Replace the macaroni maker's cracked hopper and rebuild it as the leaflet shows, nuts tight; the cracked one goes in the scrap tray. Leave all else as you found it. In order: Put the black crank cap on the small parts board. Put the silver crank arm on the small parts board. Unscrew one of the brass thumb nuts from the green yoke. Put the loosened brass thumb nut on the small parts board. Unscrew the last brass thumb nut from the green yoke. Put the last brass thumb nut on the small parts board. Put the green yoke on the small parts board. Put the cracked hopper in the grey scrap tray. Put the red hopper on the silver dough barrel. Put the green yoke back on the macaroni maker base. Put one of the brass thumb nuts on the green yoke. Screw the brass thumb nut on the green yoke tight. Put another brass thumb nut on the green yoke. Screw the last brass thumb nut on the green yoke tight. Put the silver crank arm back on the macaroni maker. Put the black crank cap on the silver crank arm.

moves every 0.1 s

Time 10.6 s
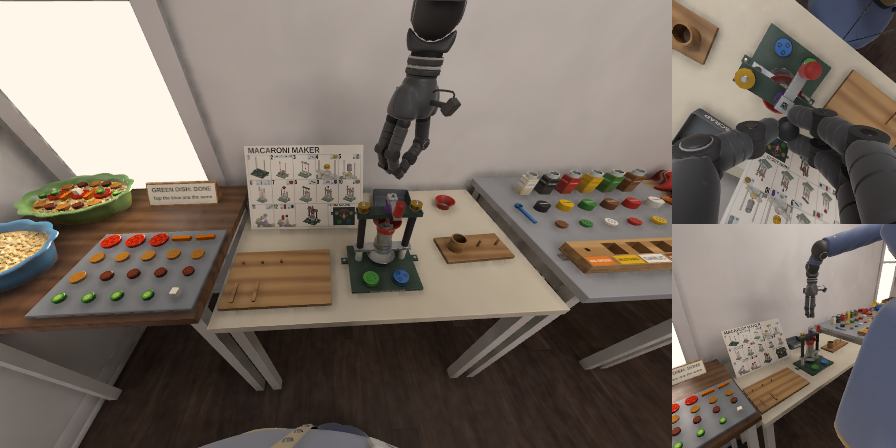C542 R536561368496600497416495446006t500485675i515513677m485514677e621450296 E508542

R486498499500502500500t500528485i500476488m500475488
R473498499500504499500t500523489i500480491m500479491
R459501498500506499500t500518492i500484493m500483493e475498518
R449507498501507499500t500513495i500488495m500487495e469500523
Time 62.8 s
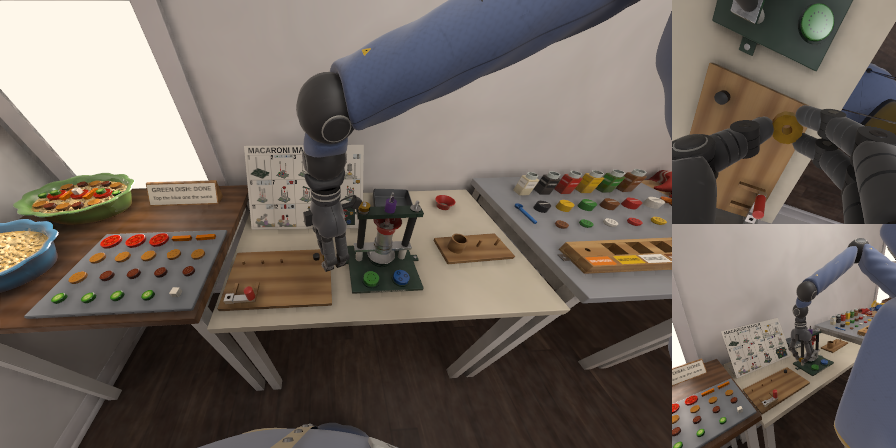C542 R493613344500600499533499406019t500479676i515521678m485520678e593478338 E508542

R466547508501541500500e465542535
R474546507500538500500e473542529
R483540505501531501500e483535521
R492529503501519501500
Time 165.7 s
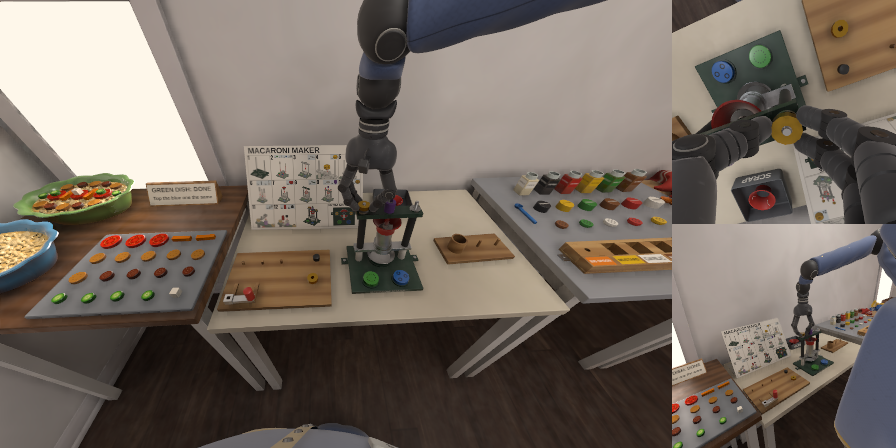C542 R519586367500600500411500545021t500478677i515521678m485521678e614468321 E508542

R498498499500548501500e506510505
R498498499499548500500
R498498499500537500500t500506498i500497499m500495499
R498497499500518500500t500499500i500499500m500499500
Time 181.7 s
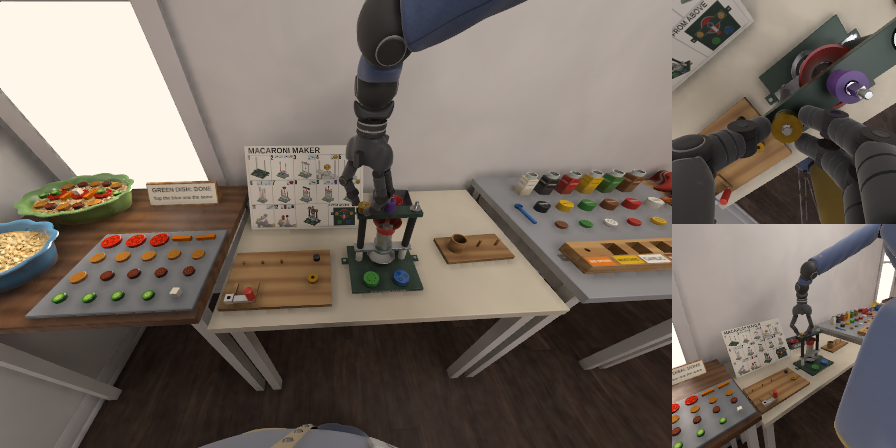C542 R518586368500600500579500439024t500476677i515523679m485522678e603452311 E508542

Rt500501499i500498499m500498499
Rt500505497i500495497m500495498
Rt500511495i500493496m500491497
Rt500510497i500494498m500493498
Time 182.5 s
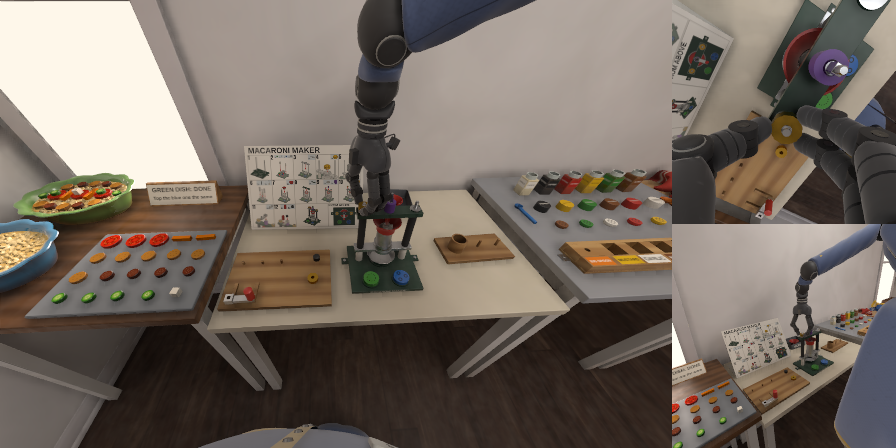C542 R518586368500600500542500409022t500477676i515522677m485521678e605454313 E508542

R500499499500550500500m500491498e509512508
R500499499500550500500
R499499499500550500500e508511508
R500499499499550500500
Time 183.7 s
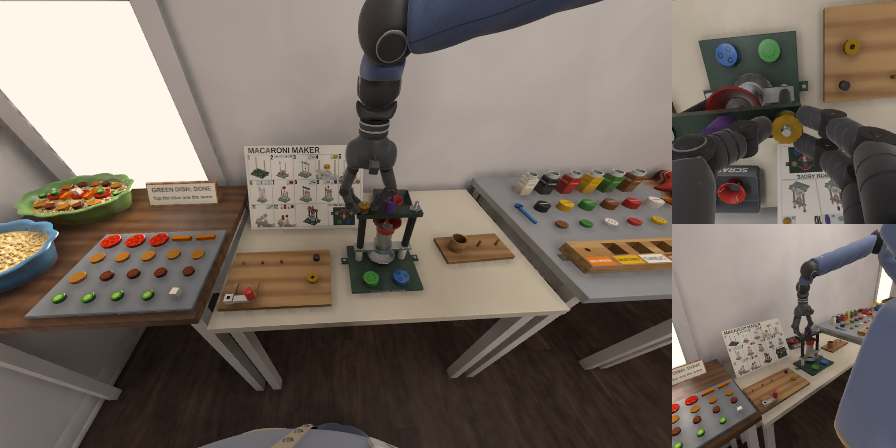C542 R519586367500600500402500519021t500477676i515522678m485521678e614468321 E508542

R498499498500548500500e505510506
R498499498500548500500
R498499498500548500500e505510506
R498499498500545500500t500508497i500494498m500494498
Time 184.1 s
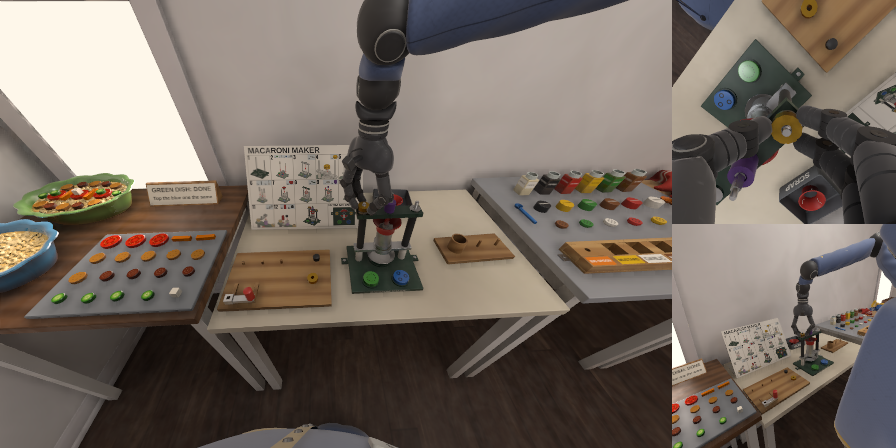C542 R519586366500600500438500579021t500477676i515522678m485521678e615471323 E508542

R498498499500528500500t500503499i500498499m500498499
R498497499500507500500t500499500i500501500m500501500
R499496499500482500500t500498500i500502500m500502500e500495496
R499495499500462500500t500497500i500503500m500503500e499491493
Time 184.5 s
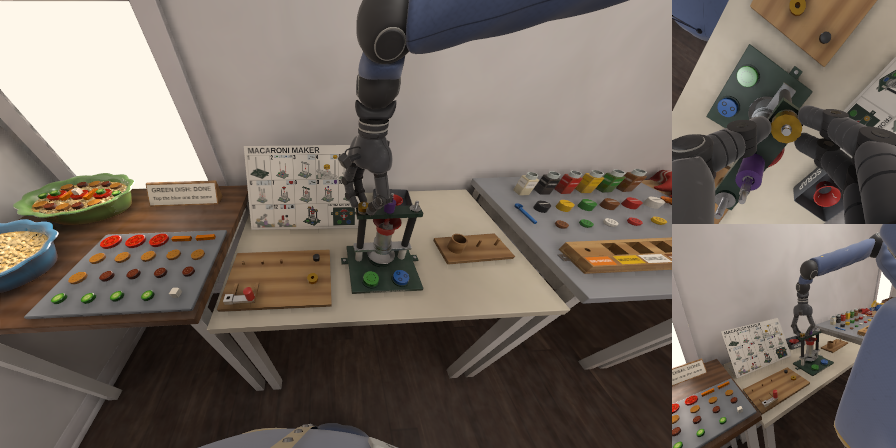C542 R519586366500600500436500577025t500475676i515523678m485522679e615472323 E508542

R499496500500453500500t500496500i500504500m500504500e499491493
R500497500500452500500t500498500i500503500e498493495
R499499500500452500500t500499500m500503500
R499499501501452500500e497492495
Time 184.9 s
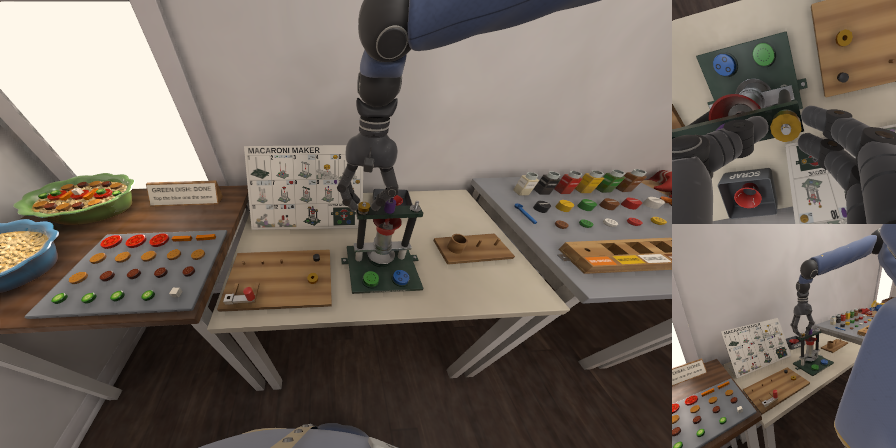C542 R519585367500600499401500516031t500473677i515526678m485526679e614468321 E508542

R499499501501452500500t500499500
R499498500501452499500
R499499500500451499500e494491495
R498499500500450500500
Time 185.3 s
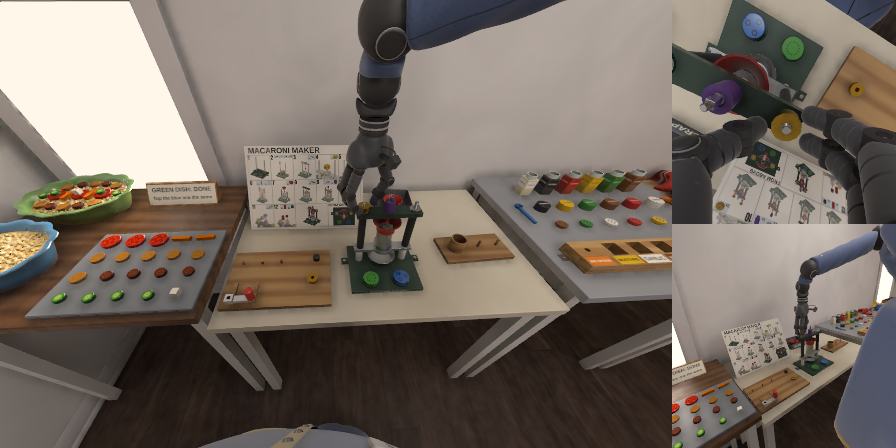C542 R519585367500600500415500447033t500472677i515527678m485527679e612464318 E508542

R498498500501450500500e495491494
R498499499501451500500
R498499499501451499500e493490494
R497499499500450499500
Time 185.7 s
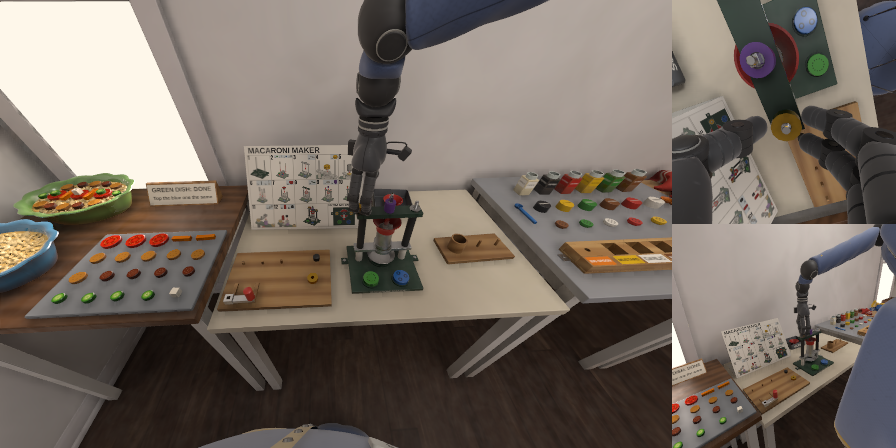C542 R518585368500600500473500404033t500472677i515527678m485527679e609459316 E508542

R498499499500450499500e492490494
R498500500500450500500
R498501499501450500500t500503500i500496500m500495500e494492495
R498501499501450500500t500505500i500495500m500494500
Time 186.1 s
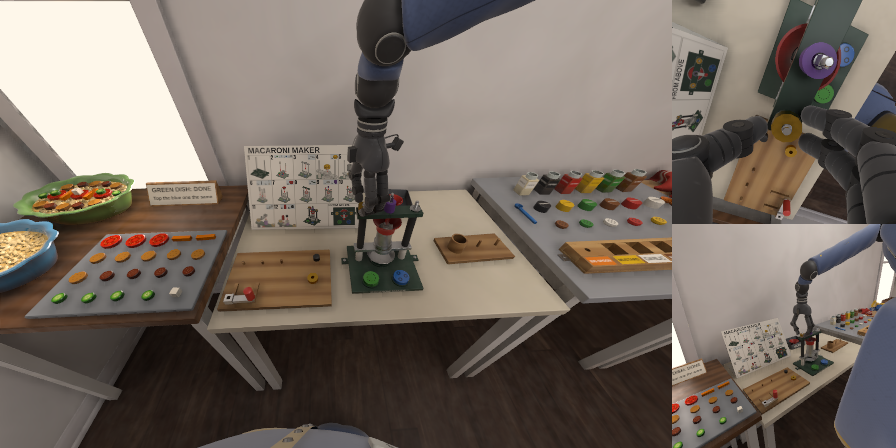C542 R518586368500600500545500411030t500473677i515525678m485525679e605455313 E508542

R498501498500450500500i500495500m500494500e492491494
R498501498500461500500t500505500i500499500m500495499
R498500499500481500500t500501500i500499500m500498500
Rt500504498i500496498m500496498
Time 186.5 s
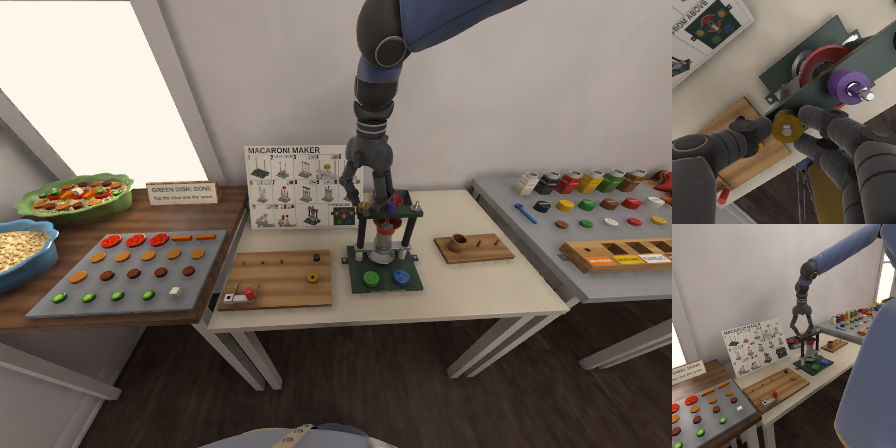C542 R518587367500600500580500439023t500477677i515523678m485521678e602452311 E508542

Rt500507497i500492497m500493497
Ri500493498m500494498
R499498499501511500500t500511496i500490497m500490497
R499498500500530500500t500519492i500485495m500485494
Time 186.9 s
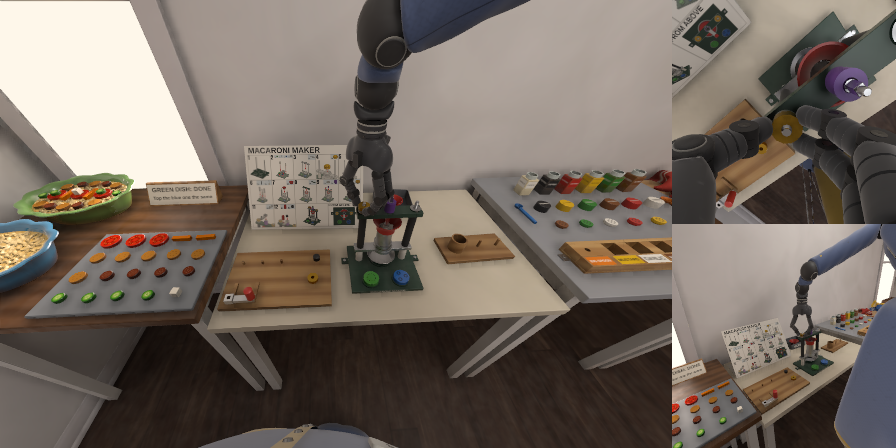C542 R518587367500600500572500430019t500478676i515521677m485519678e603452312 E508542

R500498500500544500500t500521491i500483494m500482493e509510507
R500498500500548500500t500520492i500485495m500484494
R500498500500549500500t500521491i500483494m500482494e508510507
R500498499500549500500
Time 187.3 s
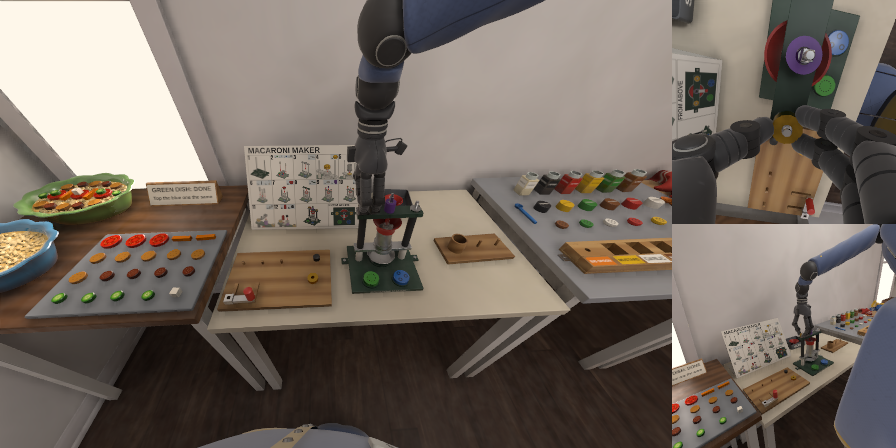C542 R518587368500600500509500400018t500479675i515520677m485519678e606457314 E508542

R500498499500549500500m500482493
R500498499500549500500e509511507
R500498499500549500500
R500498498500549500500e507510506
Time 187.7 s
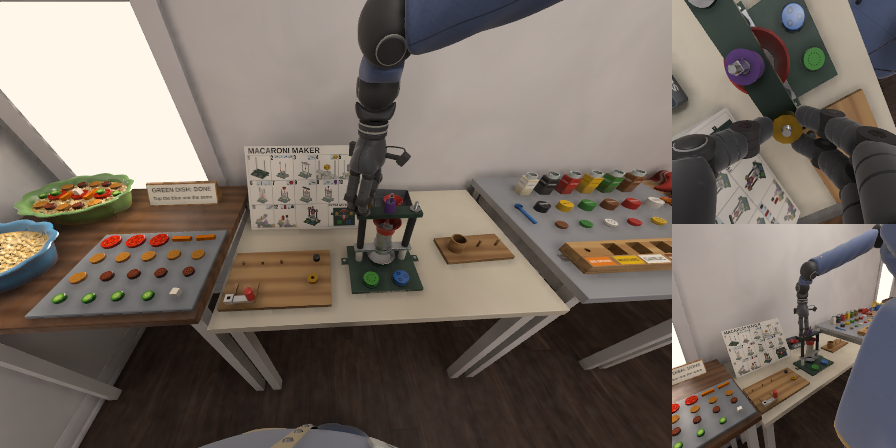C542 R519587368500600500440500420018t500479676i515520677m485518678e610461317 E508542

R500498498500548500500
R500498498500548500500e507511506
R499498498499549500500
R499498498499549500500e506510505
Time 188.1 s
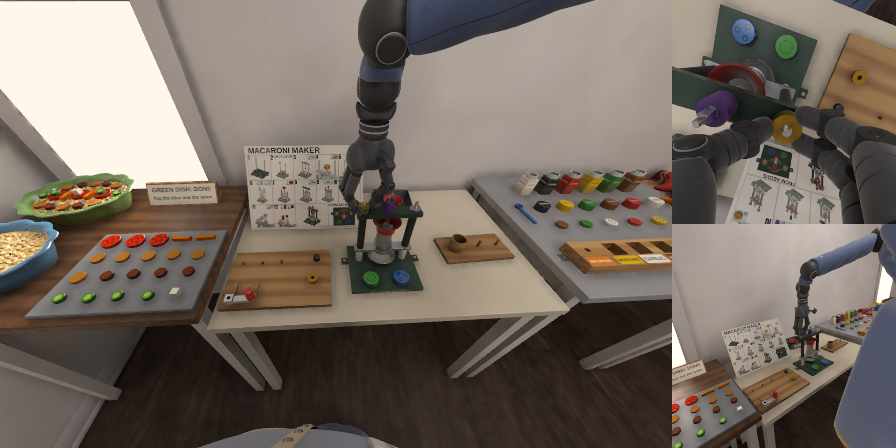C542 R519587367500600500402500479018t500479676i515520677m485518678e613466320 E508542

R499498498500549500500
R498498497500549500500t500519492i500486495m500485494e506510505
R498498498500549500500t500515494i500489496m500488495
R498498498500549500500t500518493i500487495m500485494e505509506
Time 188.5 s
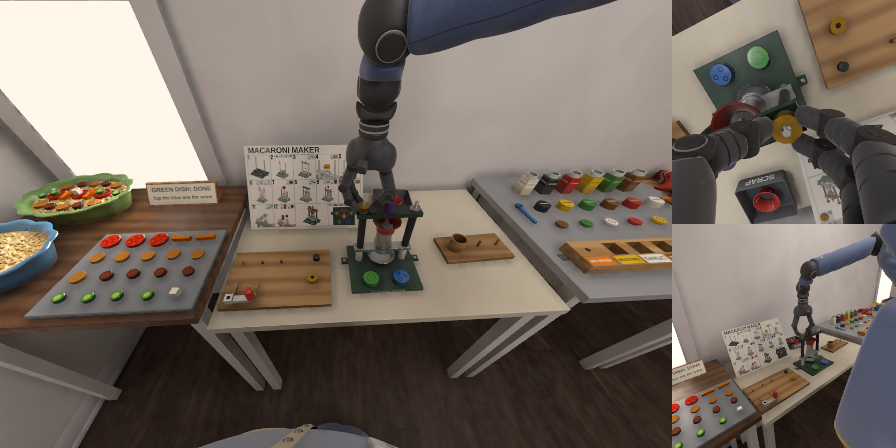C542 R519587367500600500413500549018t500479676i515520677m485519678e614469322 E508542

R498498498500549500500t500520491i500485494m500483493
R498498499500545500500t500522490i500485494m500480492e504509505
R498498500500533500500
R499499499500486500500
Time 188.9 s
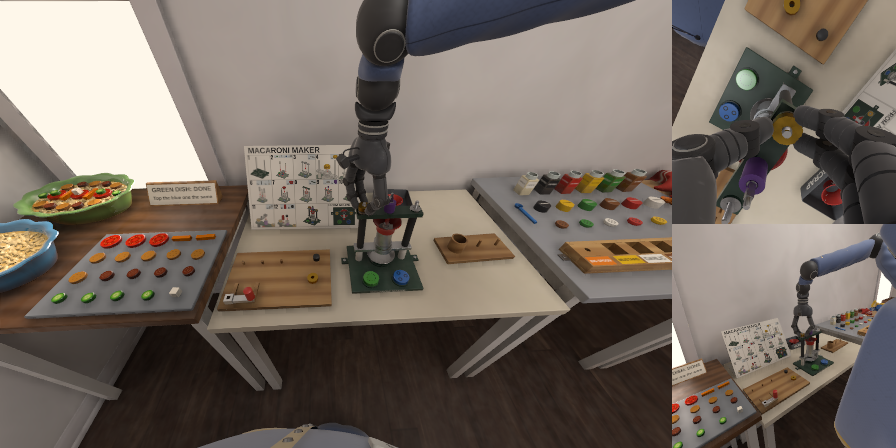C542 R519587366500600500447500585018t500479676i515519677m485520678e616472324 E508542

hold
hold
hold
hold
Rt500512496i500491497m500490497
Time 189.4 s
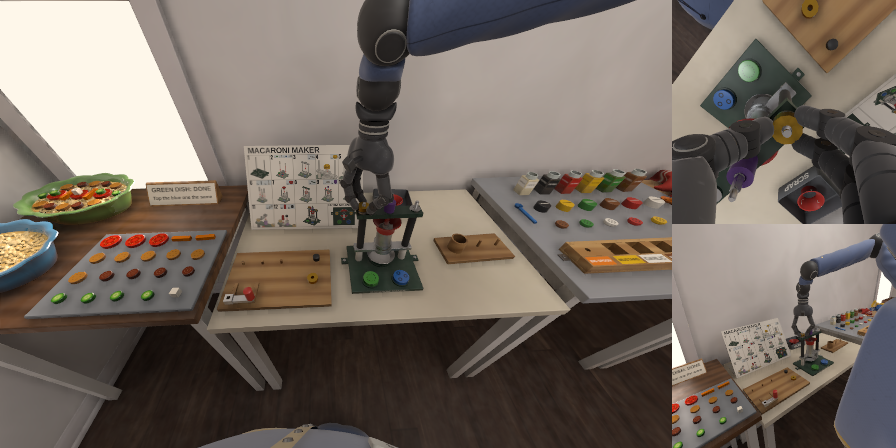C542 R519587366500600500431500572019t500479676i515520678m485520678e616472323 E508542

Rt500501500i500499500m500499500
Rt500499500i500501500m500501500
Rt500498500i500502500m500503500
Rt500497499i500503499m500503499
Rt500497500i500504500m500503500
Rt500497500i500503500m500502500
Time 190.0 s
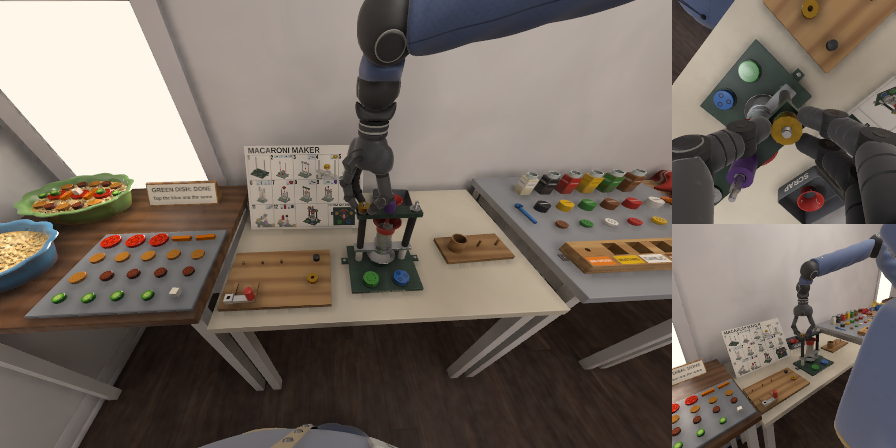C542 R519587366500600500431500572026t500475676i515524677m485524678e616472324 E508542

Rt500499500m500502500
R499495500m500501500
R499487500i500501500e500493495
R497475498500495500500t500494500i500506500m500506500e498485489
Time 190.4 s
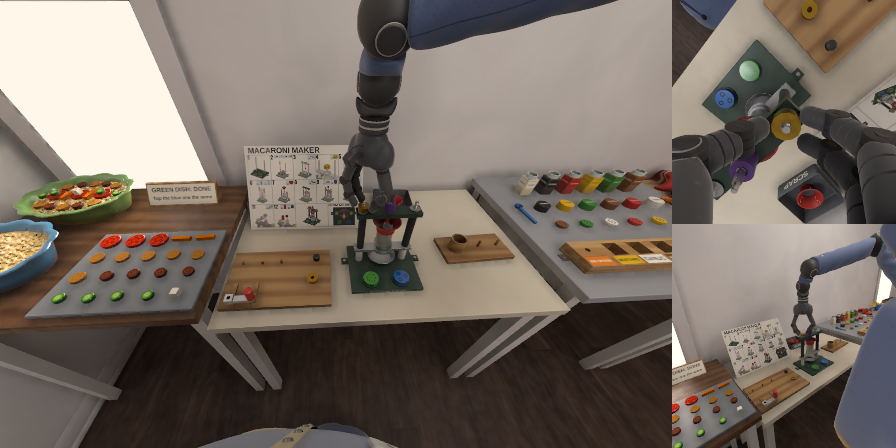C542 R519584366500600500430500572028t500474676i515525678m485525678e615471322 E508542

R494462496500484500500t500493501
R486456491500473499500i500505500m500506500
R472458485500464499500i500503500e479472486
R460470479500459499500e471475492
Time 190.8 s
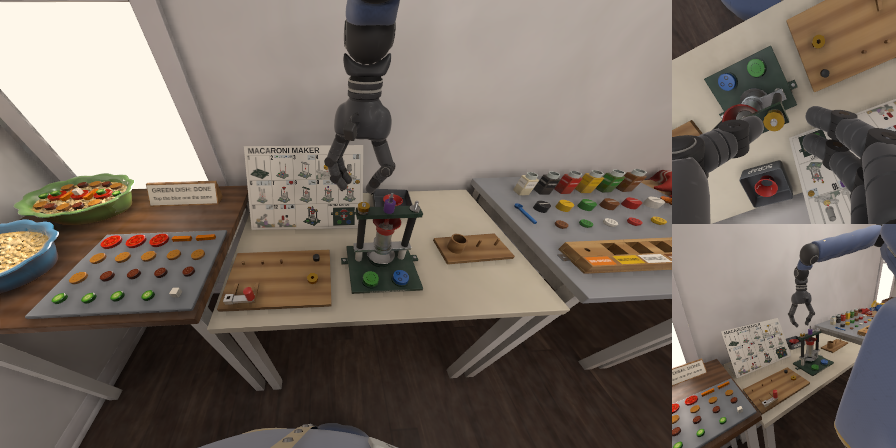C542 R510567362500600500407500536041t500468676i515531678m485531678e610460316 E508542

R455489477500458500500e469483500
R455509476500458500500e469493508
R460528478500458500500e470503516
R466542481500457500500e472511522
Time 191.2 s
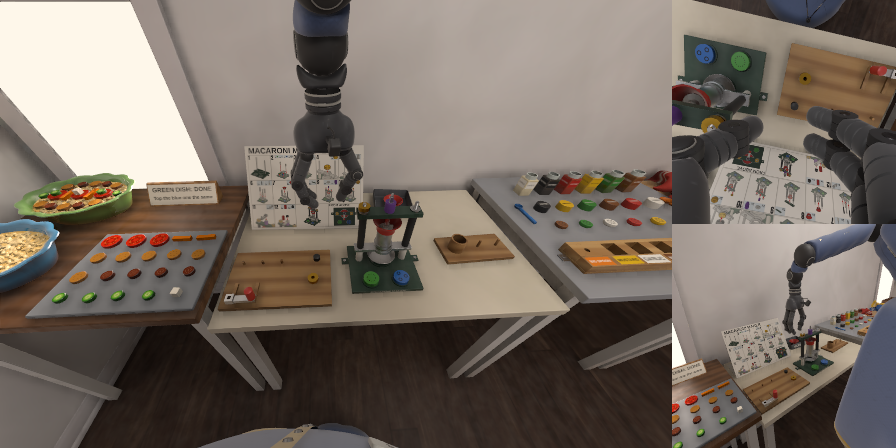C542 R493573353501600500404501474041t500468676i515531678m485532678e596455318 E508542

R473550485500456501500e475516525
R479555488499455501500e478519526
R484557491500455501500e479522526
R489559493500456500500e479525526
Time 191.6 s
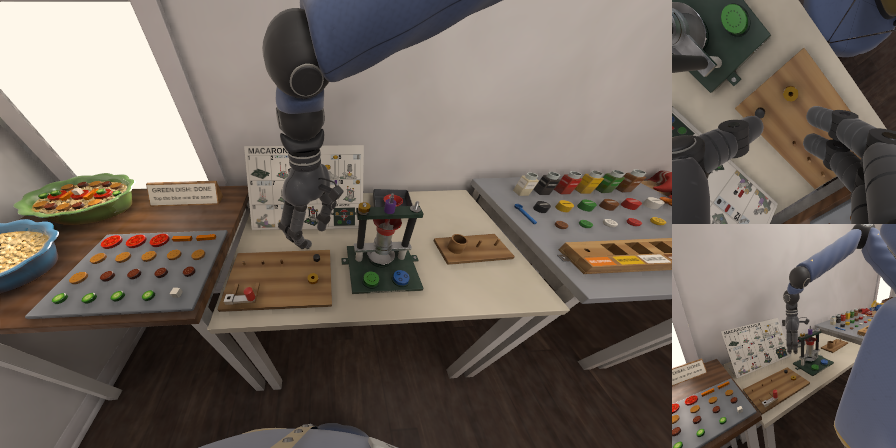C542 R485597349501600500441500419041t500468676i515531678m485532678e584462329 E508542

R492559494501456500500e480526525
R494557496500457501500e481526524
R496551497500461501500e484524521
R498542498501468501500e487521517
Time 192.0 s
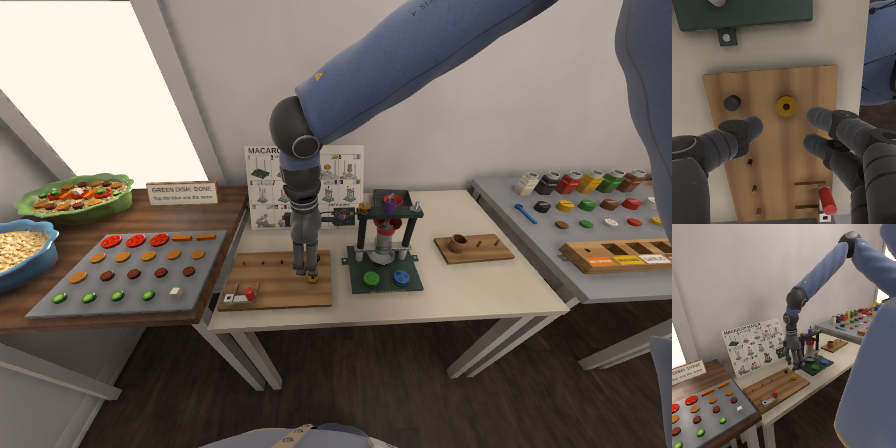C542 R483620347501600499497499400041t500468677i515531678m485532678e574472338 E508542

R499530499501478501500e492516512
R499517499501487500500
R499506499501494500500
R499500499
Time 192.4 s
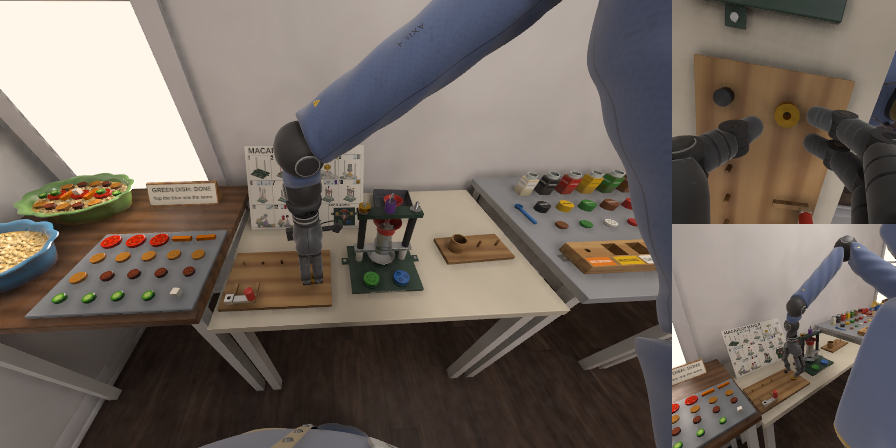C542 R483627347500600500515500401041t500468677i515531678m485532678e571476342 E508542

hold
hold
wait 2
R499500499
hold
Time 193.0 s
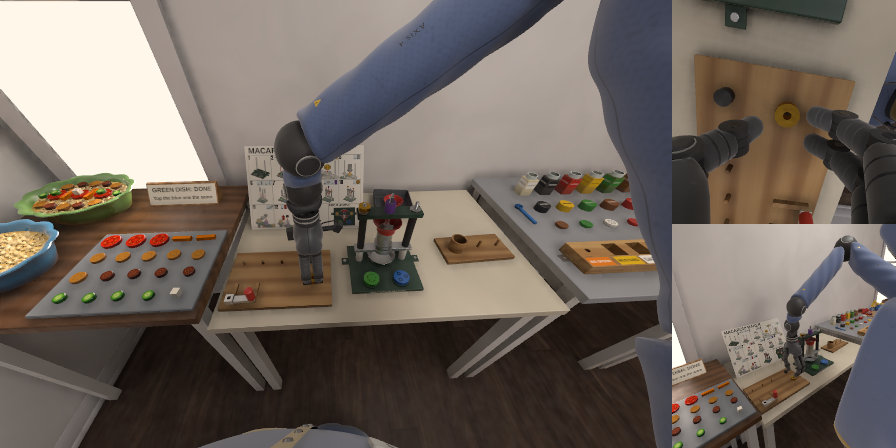C542 R483627347500600500514500401041t500468677i515531678m485532678e571476342 E508542

hold
hold
R499507499
R498515499
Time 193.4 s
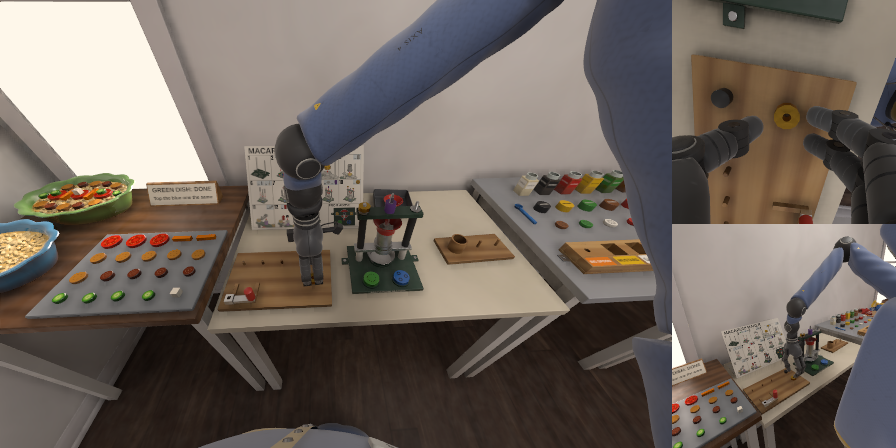C542 R483629347500600500514500401041t500468677i515531678m485532678e571477342 E508542

R498518499
R499516499t500504500i500497500m500496500
R499513498t500510500i500489500m500489500
R499509499t500505499i500497500m500496499
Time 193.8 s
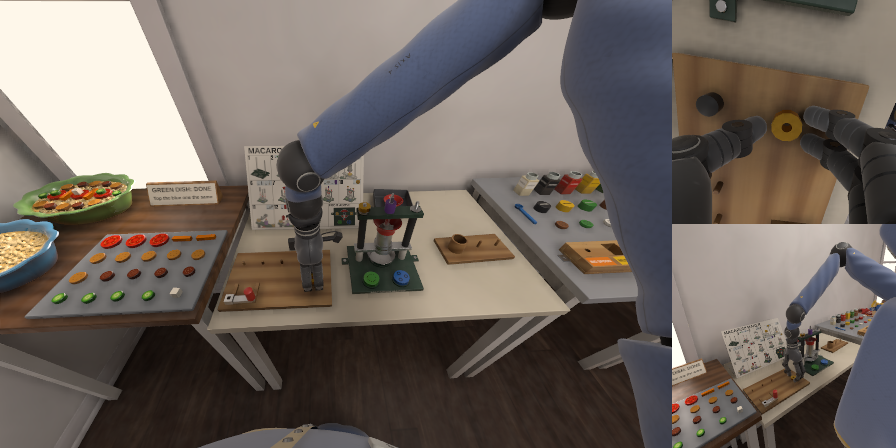C542 R483636347500600500514500401030t500473677i515526678m485526678e569482346 E508542

R499504499t500502500i500499500m500498500
Rt500504500i500496500m500496500
Rt500506499i500495499m500495499
Rt500512497i500491498m500491498
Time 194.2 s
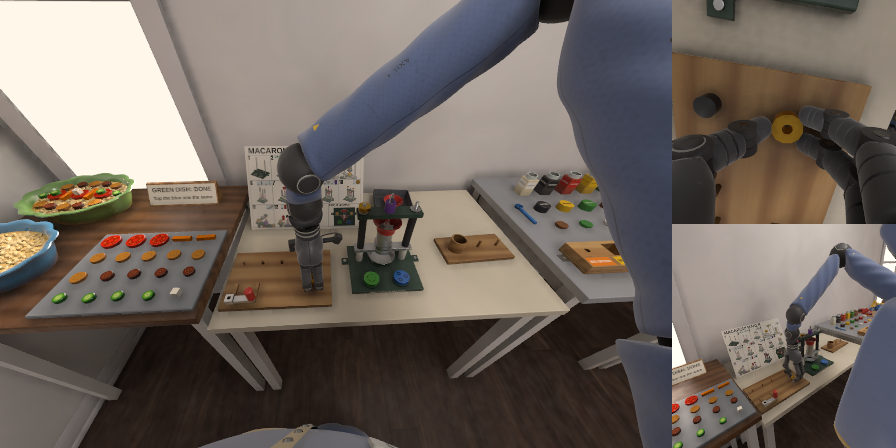C542 R483637347500600500514500401024t500477676i515523678m485523678e569483346 E508542

Rt500515494i500489496m500488496
Rt500516493i500488496m500487496
Rt500517493i500486495m500485495
Ri500486496
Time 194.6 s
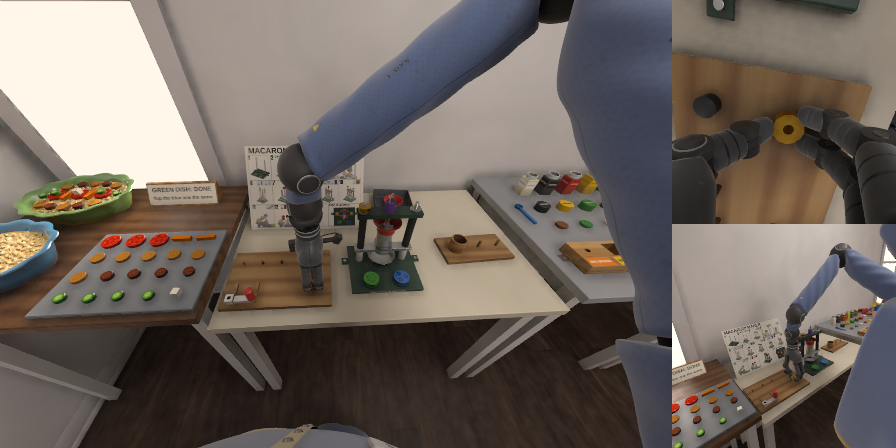C542 R483637347500600500514500401020t500479675i515522677m485522677e569483346 E508542

hold
hold
R499491499500498500500
R500482499500495500500e505486491
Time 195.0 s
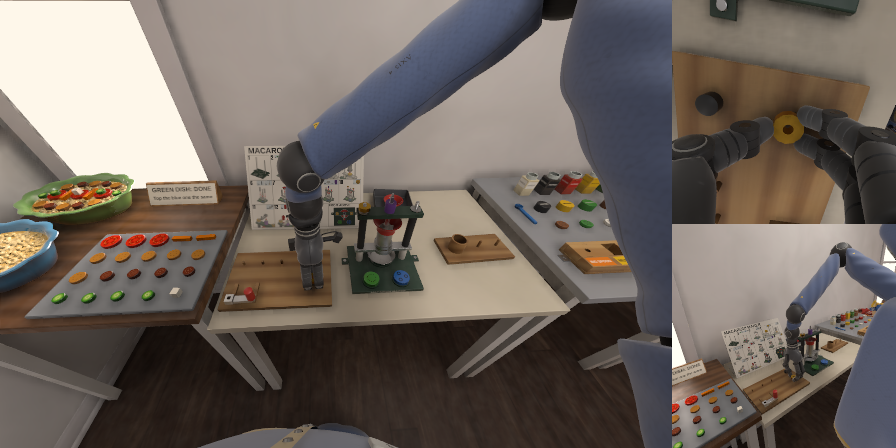C542 R483635347500600500516500401020t500479675i515522677m485521677e569483346 E508542

R506469497500486500500e511475483
R512459495500475500500e519468476
R521452493500468500500e528462469
R528450491500464499500
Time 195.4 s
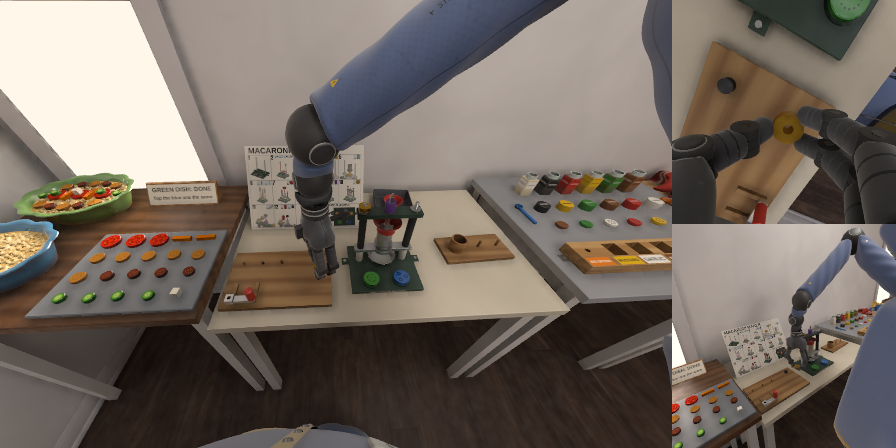C542 R490617345499600500552501414020t500479675i515522677m485521677e577469336 E508542

R532449491500462499500
R535450493500462499500e542467457
R537452495499462499500e543469455
R539454496499462499500e542473453
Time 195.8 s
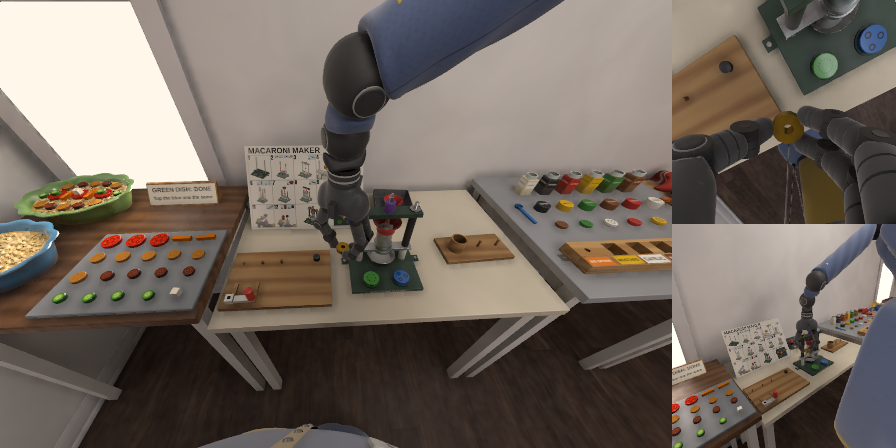C542 R505597342500600500590501456020t500479675i515522677m485521677e594453317 E508542

R541455499500462499500e542477453
R542457503500462499500e540482454
R542460509500463499500e535486457
R541465513500465499500e529489462
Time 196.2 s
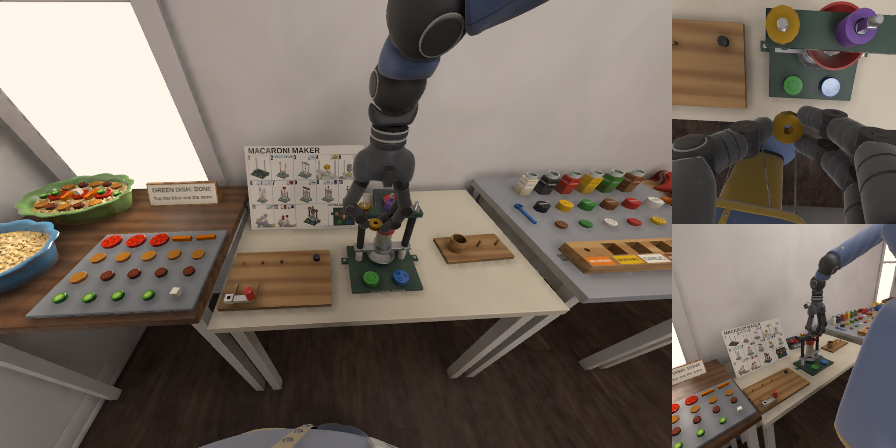C542 R523579344499600500600501510020t500479675i515522677m485521677e611445297 E508542

R540469519500466499500e522492468
R539474524500467499500e516494474
R538480529500467499500
R538486532501467498500
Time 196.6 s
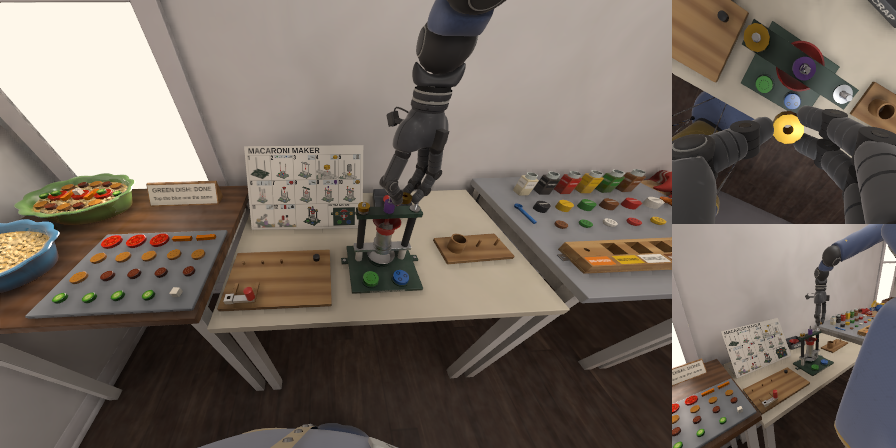C542 R540570355499600499583501556020t500479675i515522677m485521677e619442285 E508542

R536494534501468498500
R530505532501470499500e511514514
R522515527501474499500e519526526
R513519517501481499500e517527526
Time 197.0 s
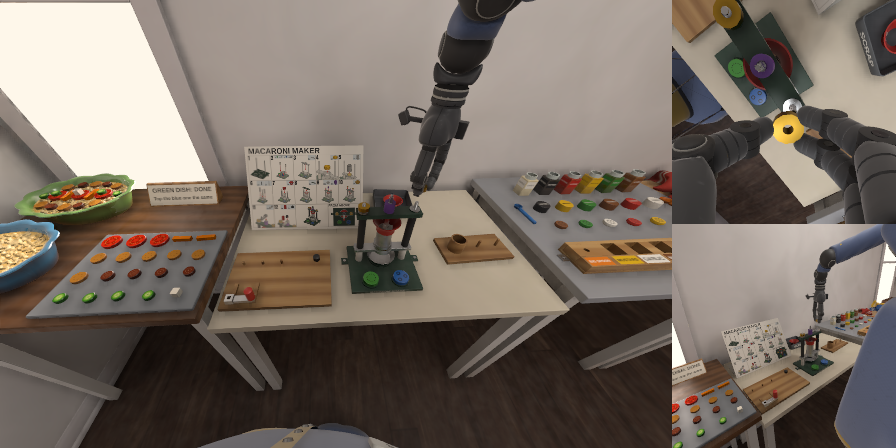C542 R552573367499600499553501585020t500479675i515522677m485521677e624447288 E508542

R504516507501487499500e508517517
R499507500
hold
hold
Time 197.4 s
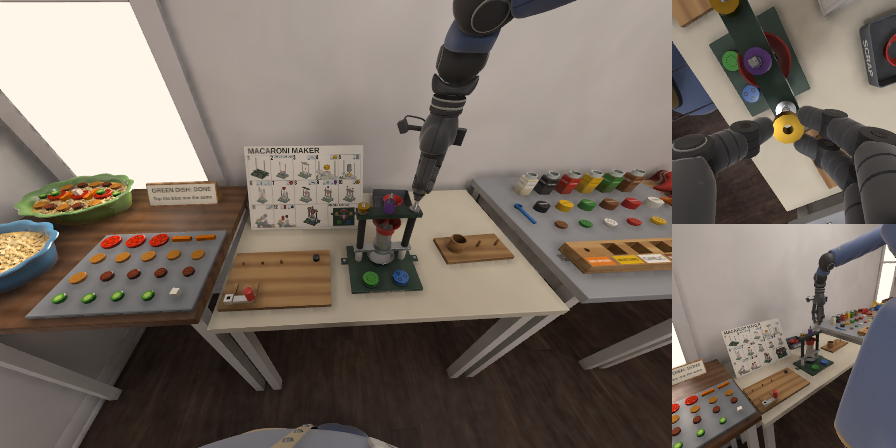C542 R553576368500600500546500589020t500479675i515522677m485521677e627451292 E508542

Rt500515495i500486495
hold
hold
R500501499500500501500
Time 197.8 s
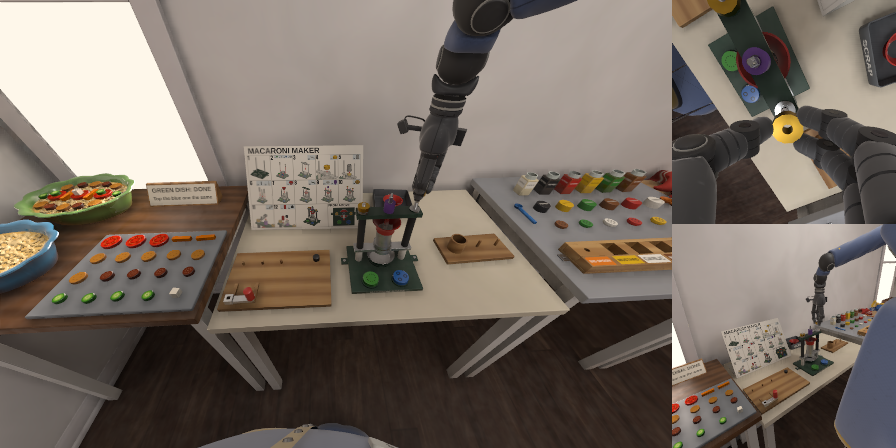C542 R553577368499600500546500589020t500479676i515521677m485521677e626451292 E508542

R501505499500500504500
R502507499500500506500
R503507499499500507500
R502505499499500507500
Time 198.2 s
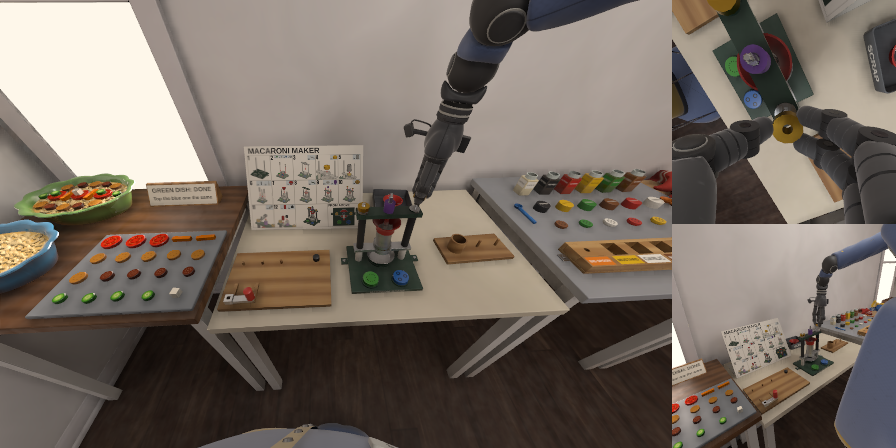C542 R554580368491600499546505589020t500479676i515521677m485521677e634456291 E508542

R501504499500500506500
R500503499500500504500
R499501499
R497500499
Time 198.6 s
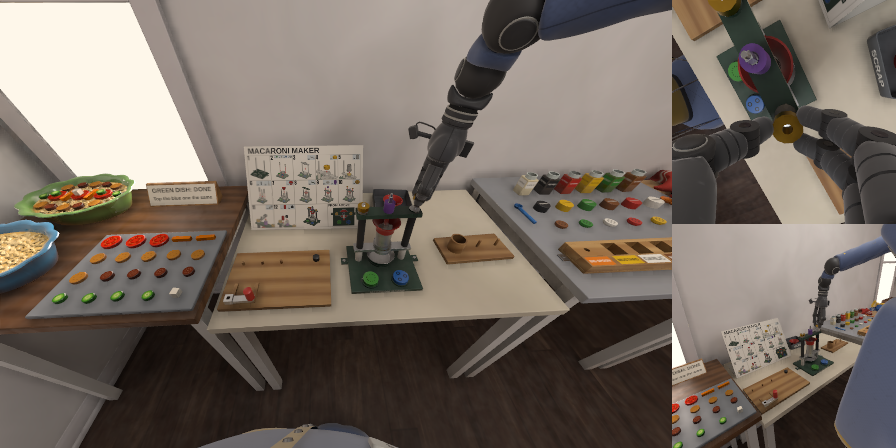C542 R554582368486599499546508589020t500479676i515521677m485521677e639461291 E508542

hold
R496500499
R496500499
R496500499501500497500
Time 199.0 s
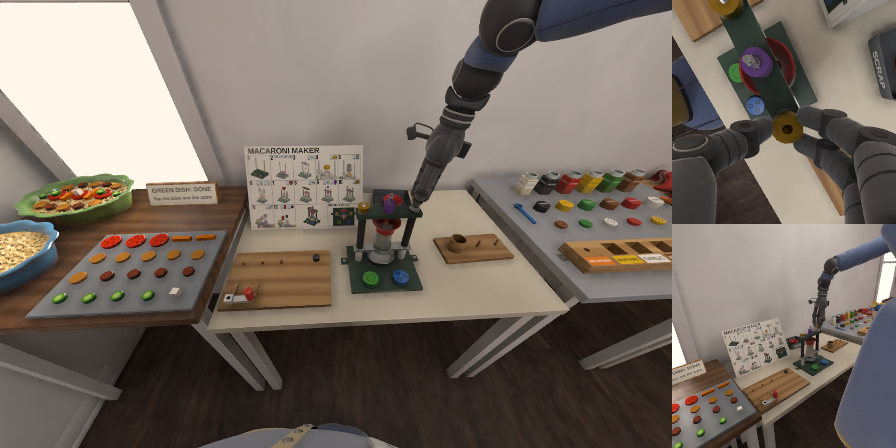C542 R553582368486599499546507589020t500479676i515521677m485521677e639461291 E508542

R496500499501500493500
R496501499501500491500
R496502499500500490500
R498504499500500493500
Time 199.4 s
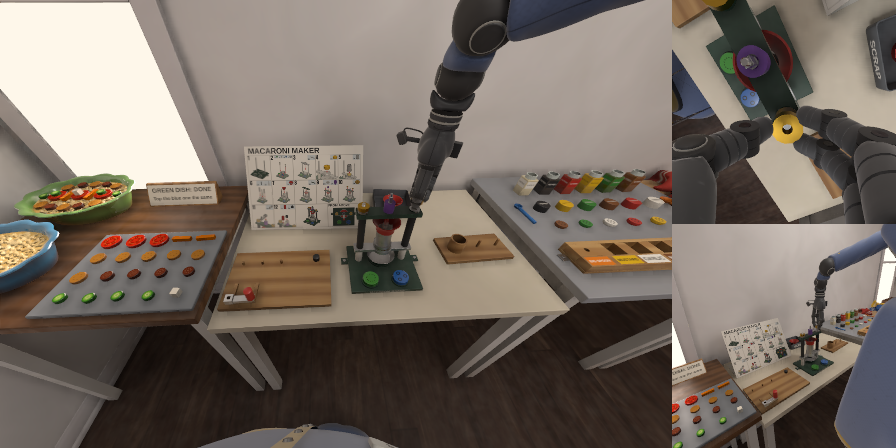C542 R553583368499600500546501589020t500479676i515521677m485521677e629455295 E508542

R499504499
R500504499
R499504499
hold
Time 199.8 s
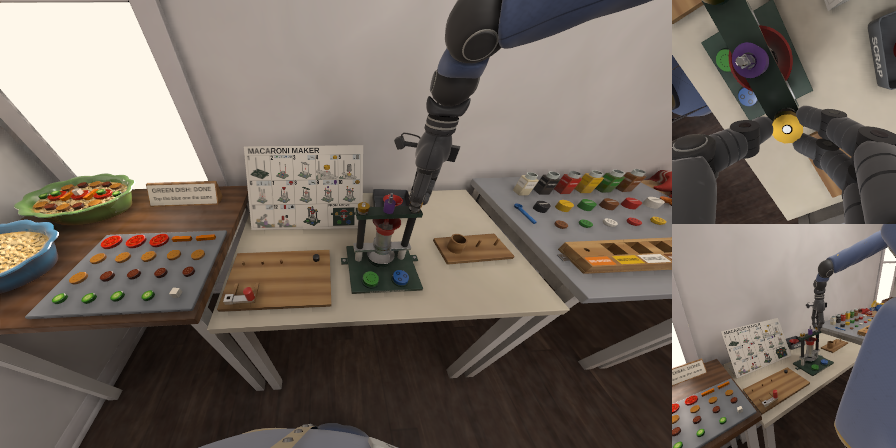C542 R553586368500600500546500589020t500478676i515521677m485520677e627455297 E508542

R498500499t500517493m500488496
hold
hold
R498499500500520500500t500515494m500489497e502503502
R498499501500541500500t500513495i500489496m500491497
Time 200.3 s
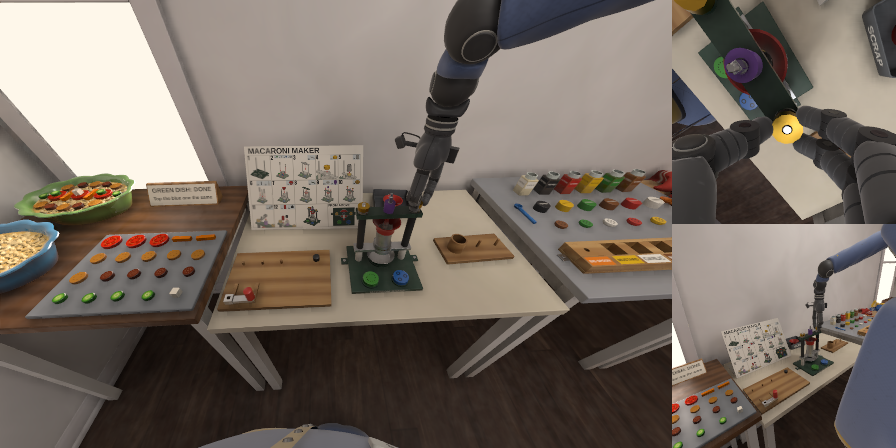C542 R553586368500600500563500578019t500479676i515521677m485520677e628456297 E508542

R498499501500549500500t500512495i500490496
R499499501500550501500t500511496i500492497m500492497e508511506
R499499501500550501500i500493498m500493498
R499499501500550500500t500510496i500494498
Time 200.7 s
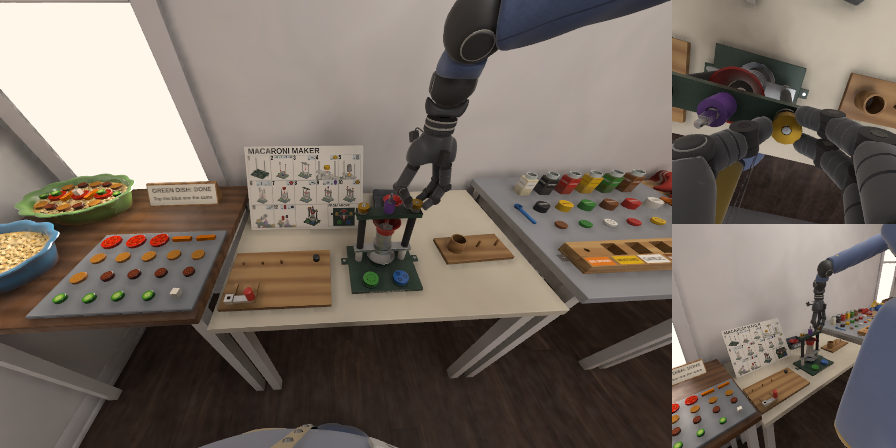C542 R553586369500600500599500516020t500478676i515520677m485521677e631460299 E508542

R499499501500550500500e506511506
R499499501500550500500
R500499500500550500500t500510497m500493498e507510505
R500499500500550500500
